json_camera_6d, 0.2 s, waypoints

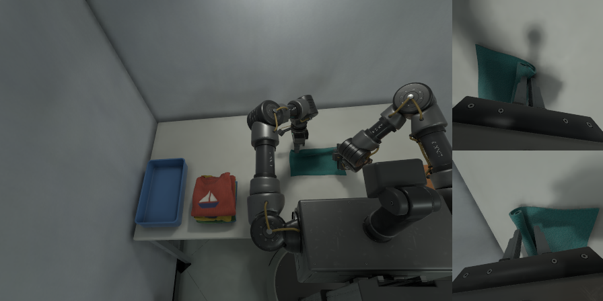R 512 15 1151, 8 -11 99, 6 99 10, 26. L 345 -4 1211, 13 72 68, 6 -69 72, 6. Base. Camera 1074, -14 -55 -83
{"right": {"position": [0.512, 0.015, 1.151], "rotation": [0.995, -0.050, -0.081, 0.058, 0.993, 0.101], "gripper": 0.026}, "left": {"position": [0.345, -0.004, 1.211], "rotation": [-0.989, 0.050, 0.136, 0.064, -0.692, 0.719], "gripper": 0.006}, "base": [0.000, 0.000, 0.000]}

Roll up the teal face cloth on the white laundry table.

{"right": {"position": [0.510, 0.008, 1.140], "rotation": [0.995, -0.045, -0.085, 0.044, 0.999, -0.023], "gripper": 0.026}, "left": {"position": [0.346, -0.003, 1.211], "rotation": [-0.990, 0.050, 0.135, 0.063, -0.691, 0.720], "gripper": 0.007}, "base": [0.000, 0.000, 0.000]}
